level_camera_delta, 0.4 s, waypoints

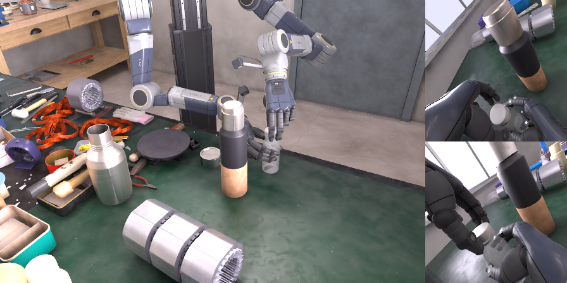R 152 577 820, 85 32 -41, -42 -5 -91, 31, tips 15 24 123, 24 68 125, 6 71 125, -10 44 55, -22 42 50. L 140 509 826, 0 100 0, -4 0 100, 53, tips 15 -12 124, 24 -81 125, 6 -81 125, -10 -39 65, -22 -39 59. Camera 646, -3 55 84, 100 5 0

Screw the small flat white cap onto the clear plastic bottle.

R500501500500500500485t500528490i498488496m500485495r500500500l501500501 L500501500501413500484t500489500i500510500m500510500r500499501l500500500
